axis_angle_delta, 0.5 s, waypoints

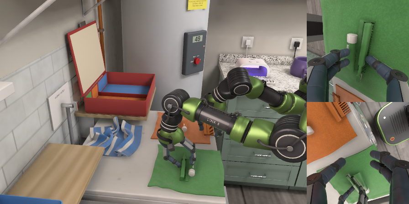R 452 -132 90, 5 -2 -100, -90 42 -6, 49, tips 0 -33 145, 12 32 146, -12 32 147. L 544 7 35, -46 0 -89, 89 -1 -46, 32, tips 0 25 146, 12 -24 146, -12 -24 146. Base. Camera 561 791 628, 11 -90 -42, -99 -13 1

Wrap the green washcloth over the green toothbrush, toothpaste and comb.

right position: 0.0 0.0 0.0; thumb: 0.0 0.0 0.0; index: 0.0 -0.1 0.0; middle: 0.0 -0.1 0.0
left position: 0.1 0.5 1.5; rotation: -0.01 -1.00 0.00 7.8; gripper: 3.9; thumb: 0.0 0.3 0.0; index: 0.0 -0.4 0.0; middle: 0.0 -0.4 0.0
base: 0.0 0.0 0.0
